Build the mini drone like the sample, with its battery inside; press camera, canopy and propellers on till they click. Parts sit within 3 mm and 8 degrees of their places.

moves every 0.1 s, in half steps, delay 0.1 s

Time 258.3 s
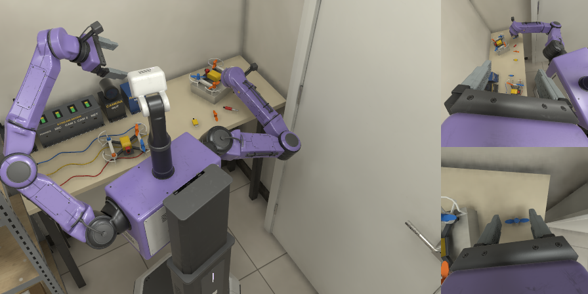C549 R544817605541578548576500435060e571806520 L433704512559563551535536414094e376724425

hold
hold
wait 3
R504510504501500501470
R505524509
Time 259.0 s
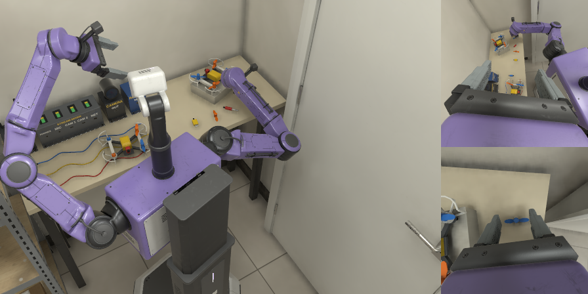C549 R544817605541578548576500435045e571806520 L433704512559563551535536414094e376724425

R507538510
R505546509
R505544506
R503536503
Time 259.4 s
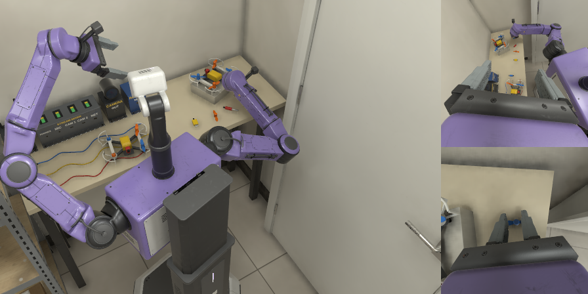C549 R545823607541578548576501435030e570810518 L433704512559563551535536414094e376724425

hold
R500510500
hold
hold
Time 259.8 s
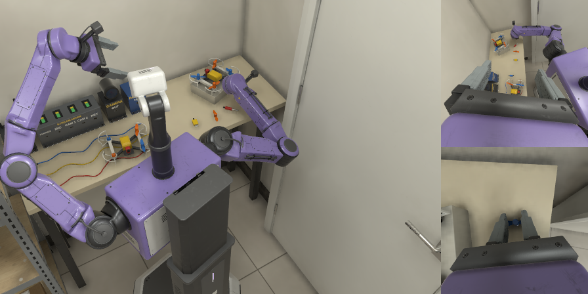C549 R545826607541578548576501435030e570811517 L433704512559563551535536414094e376724425

hold
R501500499500500500470
hold
hold
hold
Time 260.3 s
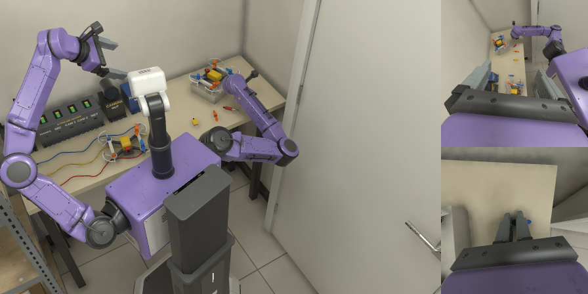C549 R545826607541578548576501435013e570811517 L433704512559563551535536414094e376724425

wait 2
R499484499
R499466499
R497436500
R494414500499498499500
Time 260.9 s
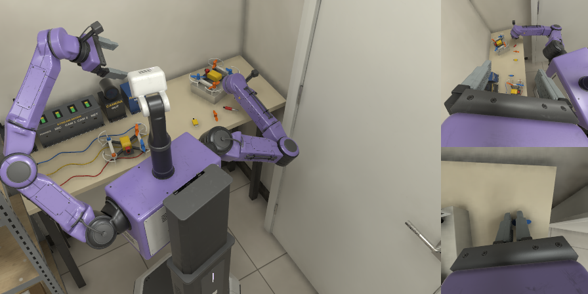C549 R545823607541578548576501435013e570809518 L433704512559563551535536414094e376724425

R472396496499490499500
R445390491500480500500
R409408484500466500500
R382432478500456500500
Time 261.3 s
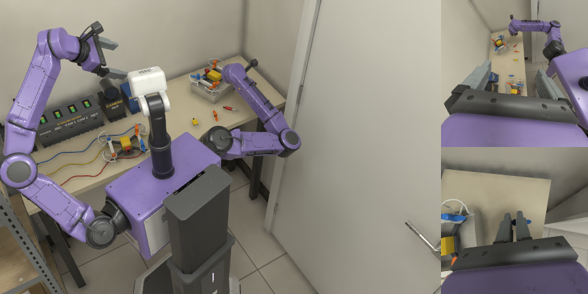C549 R541808606538578550580500439013e571801525 L433704512559563551535536414094e376724425

R365456475500450500500
R360470472500448500500
R357478469500448500500
R358484465499446501500
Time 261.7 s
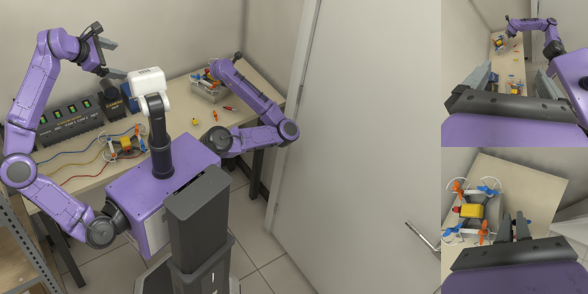C549 R520800602524577559593500462013e569798533 L433704512559563551535536414094e376724425

R359486462499446501500
R359490459499446501500
R360494455500446500500
R362496453500446500500
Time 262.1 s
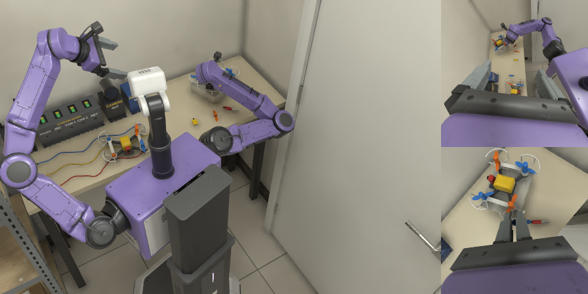C549 R498798596506578562600500490013e564795542 L433704512559563551535536414094e376724425

R363498449501446501500
R363500446500446503500
R364502441499446501500
R365504439499446501500
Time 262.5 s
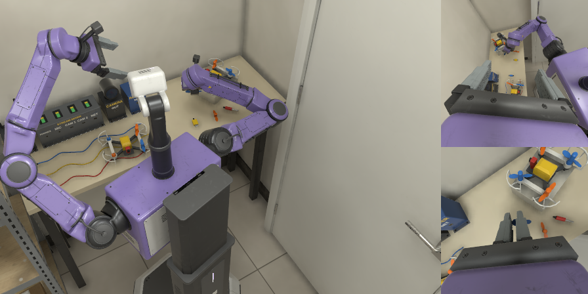C549 R476797588489578562598499519013e558788551 L433704512559563551535536414094e376724425

R367508435499446501500
R370510430499446501500
R371514423499446501500
R375516417498446504500
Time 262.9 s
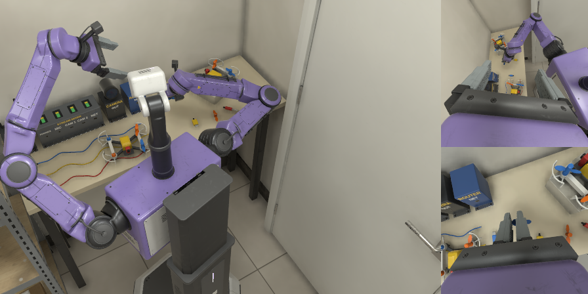C549 R455798578472578556589499546013e550776558 L433704512559563551535536414094e376724425

R376520413498446504500
R376524410498446504500
R378528409499444501500
R379530407499446501500
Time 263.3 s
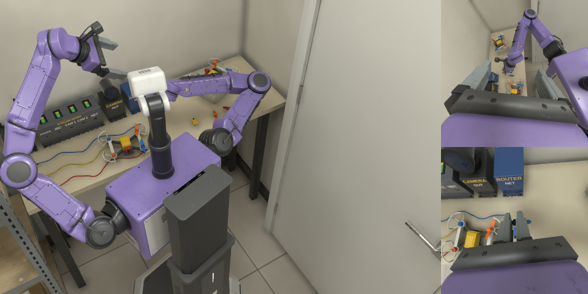C549 R436801565457578546572499570013e538765564 L433704512559563551535536414094e376724425

R383534409499446501500
R390536411497450503500
R404536423497456503500
R421532435497464503500e422492515
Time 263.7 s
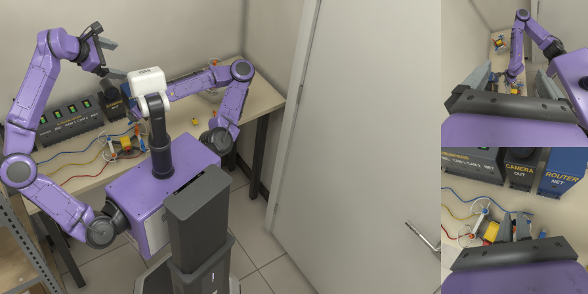C549 R418807551446578532549499587013e522758568 L433704512559563551535536414094e376724425

R442524452500474503500e443500512
R462516467500482503500
R478510482
hold
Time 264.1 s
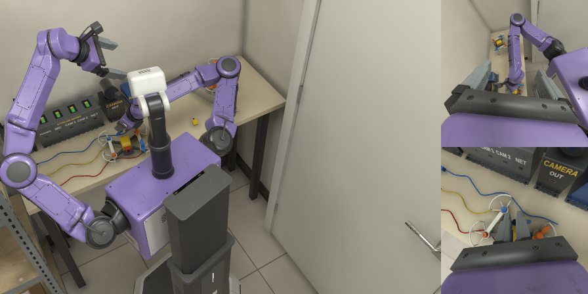C549 R409811543442578523536500593013e514758569 L433704512559563551535536414094e376724425

R496500498500498500500
hold
hold
hold
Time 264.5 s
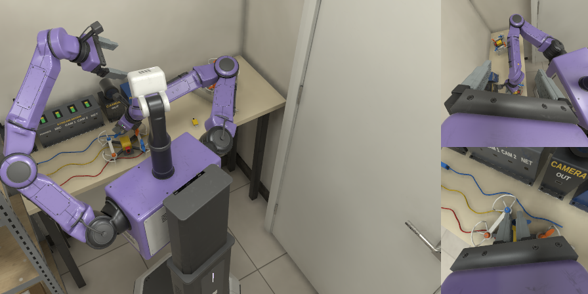C549 R408811543441578522535500594013e514758569 L433704512559563551535536414094e376724425

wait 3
R492502500
R482504498
R463508496
R451512494
R447516492
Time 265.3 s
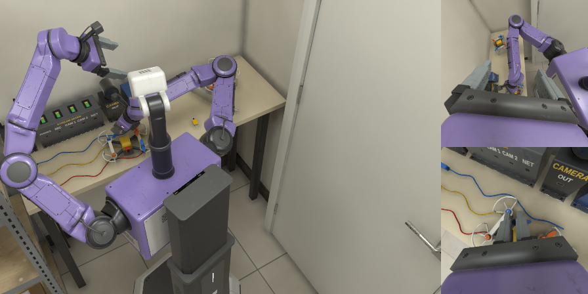C549 R405812542441578522535500594013e509757569 L433704512559563551535536414094e376724425

R452518492
R465516494
R476512498
R489510500
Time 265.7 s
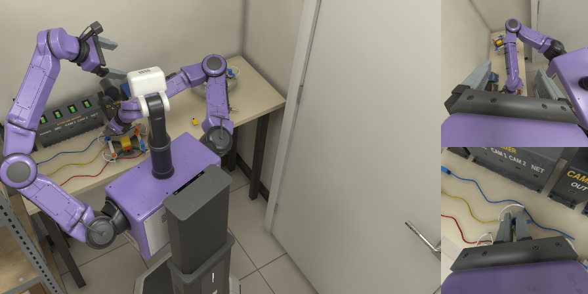C549 R397814541441578522535500594013e501757569 L433704512559563551535536414094e376724425

R494510500
R500514500
R500516500
R500514500
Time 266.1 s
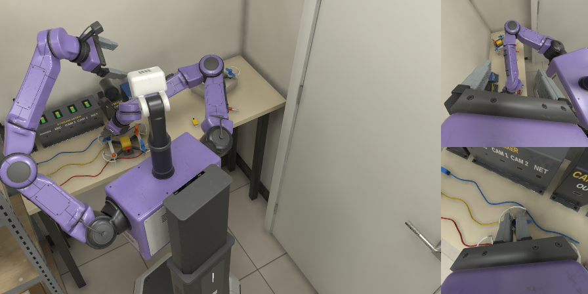C549 R396816542441578522535500594013e500757569 L433704512559563551535536414094e376724425

hold
hold
hold
hold
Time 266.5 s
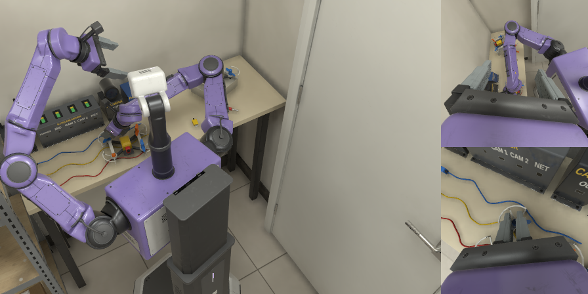C549 R396817541441577522535500594013e500758570 L433704512559563551535536414094e376724425

R500508500
R500514500
R500518500
R500520500
R500522500
hold
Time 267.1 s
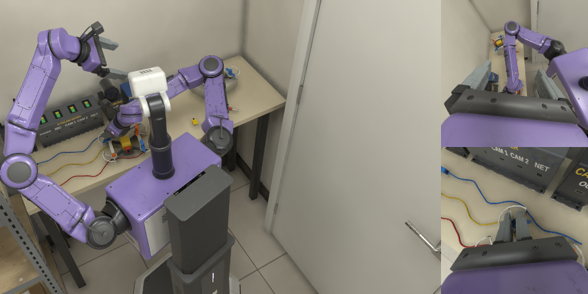C549 R396817541440577523535499594013e500758570 L433704511559563551535537414094e376724425

hold
hold
R500524500
R500526500
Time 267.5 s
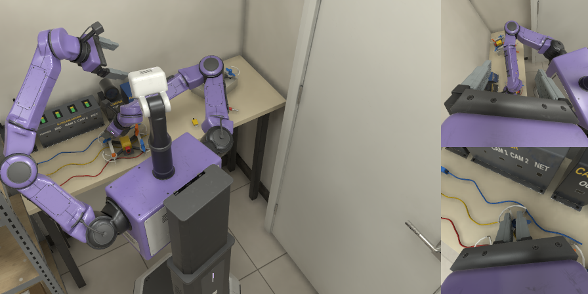C549 R396818541440576523535499594013e500758570 L433704511559563551535537414094e376724425

hold
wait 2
R500514500
R500502500
R500500500
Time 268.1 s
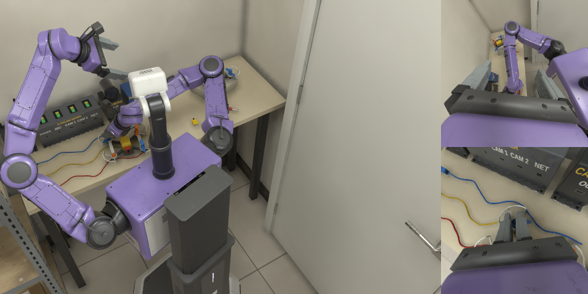C549 R396818541440577523535499594013e500758570 L433704511559563551535537414094e376724425

R500500500497500497515
hold
R500498500
hold
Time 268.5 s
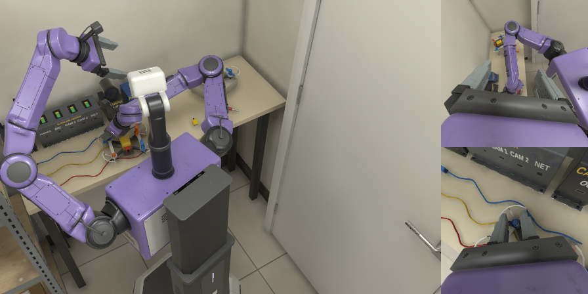C549 R396818541441577522535500594028e500758570 L433704512559563551535536414094e376724425

hold
hold
R500486500
R503470500500500500532
R518454511
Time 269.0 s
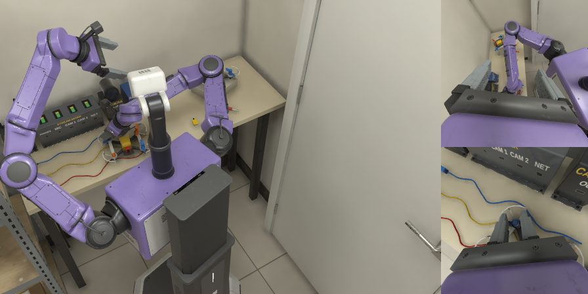C549 R396817542441578522535500594028e501757569 L433704512559563551535536414094e376724425

R537450526500498500500
R569460545499496499500
R597470563499494499500
R616484573500492497500
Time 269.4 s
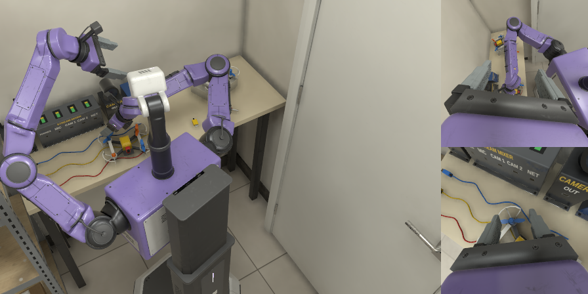C549 R402810546441578521534500594060e514758569 L433704511559563551535537414094e376724425

R624492576500492497500
R627498573500492497500
R629500569499492496500
R632504566499492496500
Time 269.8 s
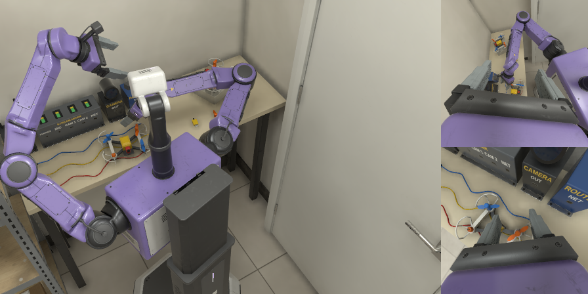C549 R422808558441578518530500596060e540770564 L433704512559563551535536414094e376724425

R633506562499492496500
R636508556500492497500
R639510554500492497500
R640512548500492497500e582600389
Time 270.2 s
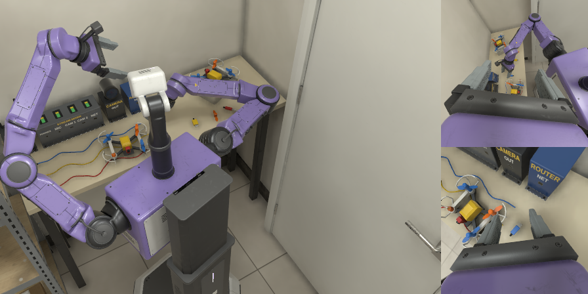C549 R443808567441579516525500597060e558789550 L433704512559563551535536414094e376724425

R643514545499492496500
R644516541499494496500
R644516538499494496500
R646520534499494496500
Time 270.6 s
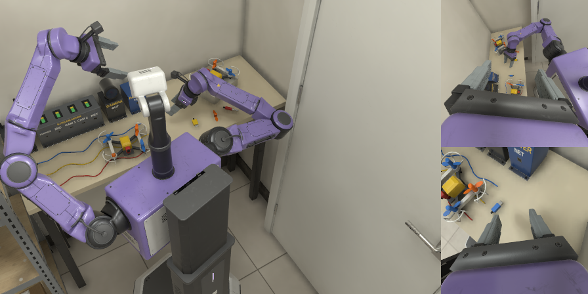C549 R465810574441579513521500598060e568801532 L433704512559563551535536414094e376724425

R646520531499492496500
R640524528
R632524525499494496500
R615522522500496497500
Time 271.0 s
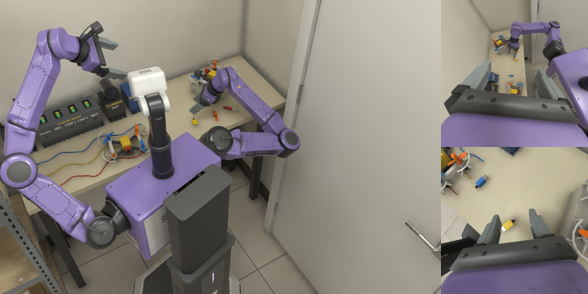C549 R487813579441580510517500598060e572806517 L433704512559563551535536414094e376724425

R597520517500496497500
R572516513500496497500
R548512508
hold
